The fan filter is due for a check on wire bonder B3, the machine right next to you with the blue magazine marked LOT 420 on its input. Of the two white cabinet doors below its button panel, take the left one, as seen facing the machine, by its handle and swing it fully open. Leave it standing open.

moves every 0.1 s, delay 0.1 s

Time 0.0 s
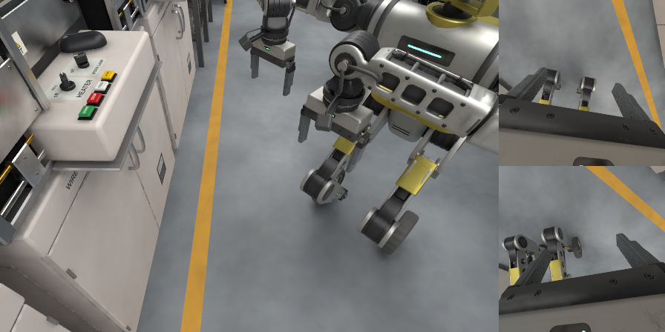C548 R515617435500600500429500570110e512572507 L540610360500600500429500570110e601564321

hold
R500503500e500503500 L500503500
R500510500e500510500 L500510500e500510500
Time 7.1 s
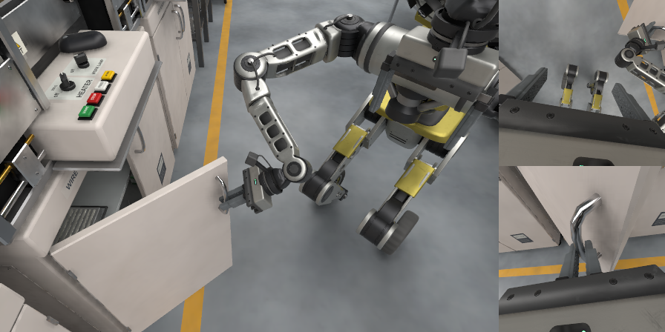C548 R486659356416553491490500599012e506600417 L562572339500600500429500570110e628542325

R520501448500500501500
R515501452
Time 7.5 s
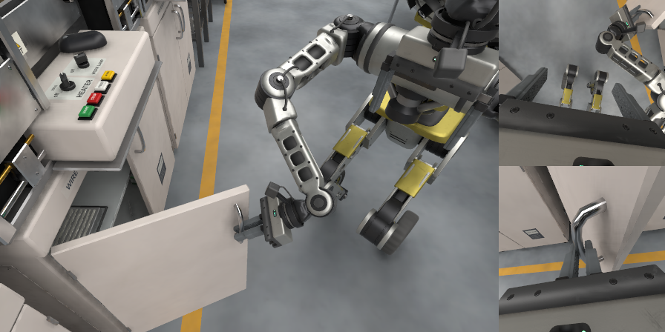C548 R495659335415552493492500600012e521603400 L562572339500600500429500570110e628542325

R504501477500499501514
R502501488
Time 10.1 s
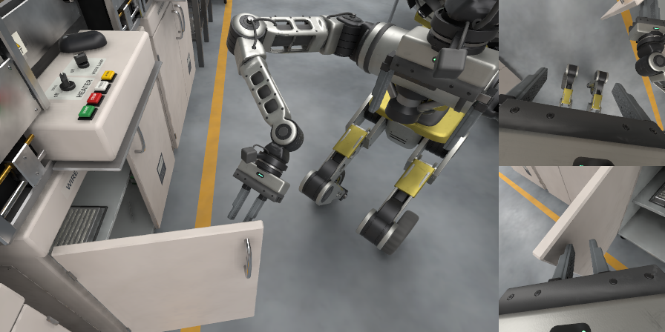C548 R496640331453561436419500559026e499582428 L562572339500600500429500570110e628542325

R506499450494489503500
R503499452495489503500
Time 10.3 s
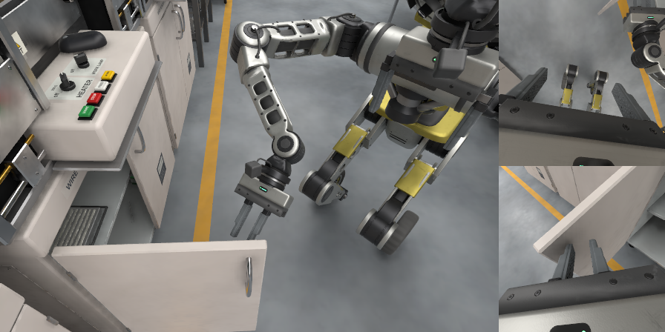C548 R497640323456557431416500554026e501584425 L562572339500600500429500570110e628542325

R500499455495490503500
R497500460495491502500
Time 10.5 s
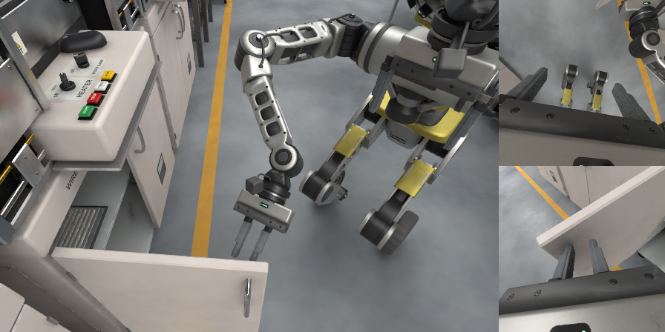C548 R498640312461554425411500546026e504586419 L562572339500600500429500570110e628542325

R496500465495492502500
R495500470496493501500
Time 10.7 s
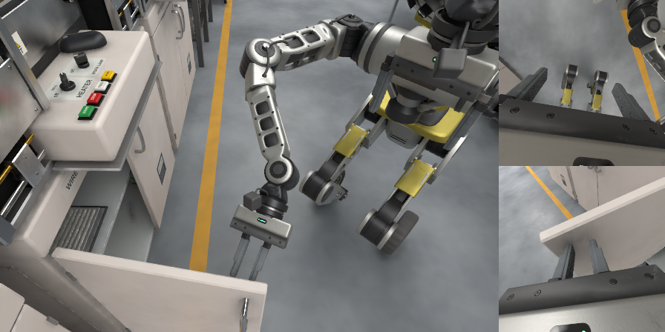C548 R497640303465551421408500540026e507588414 L562572339500600500429500570110e628542325

R494501474497494501500
R494500479497495501500
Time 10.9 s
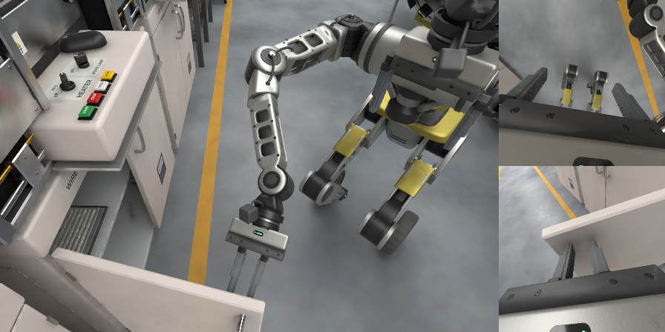C548 R496640296469548418406500535026e510590409 L562572339500600500429500570110e628542325

R496500484498496501500
R497500488498498501500
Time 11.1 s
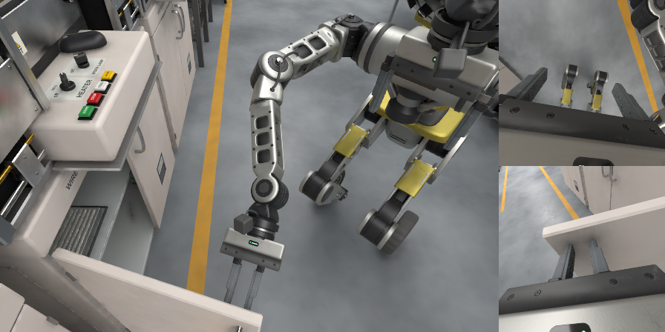C548 R495640290473545415405500530026e515592404 L562572339500600500429500570110e628542325

R498499492498498500500
R498500497
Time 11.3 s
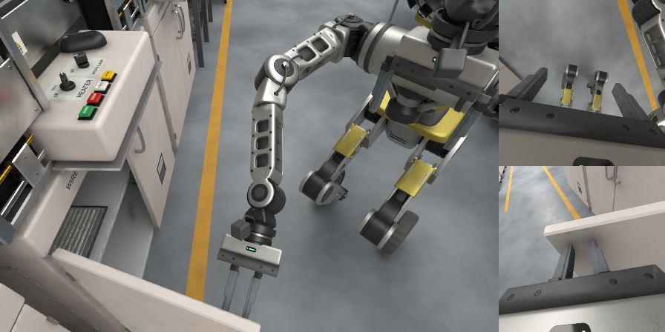C548 R495640288474544414404500529026e516592403 L562572339500600500429500570110e628542325

R499499499500500500500
hold
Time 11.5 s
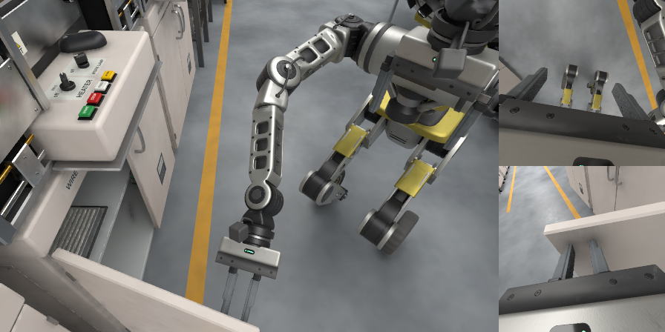C548 R494640287475544414404501528026e517592402 L562572339500600500429500570110e628542325

hold
R501498504
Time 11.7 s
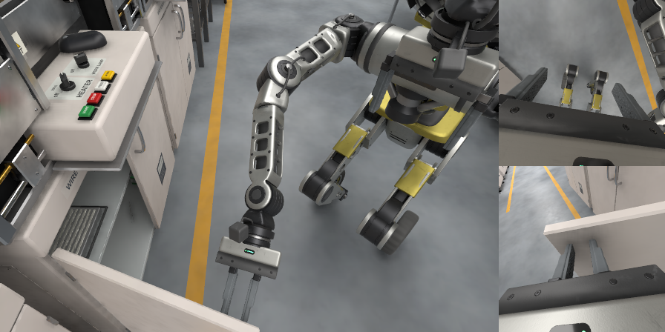C548 R494640287475544414404500528026e517592402 L562572339500600500429500570110e628542325

R503494510500500500540
R506490520500500500540
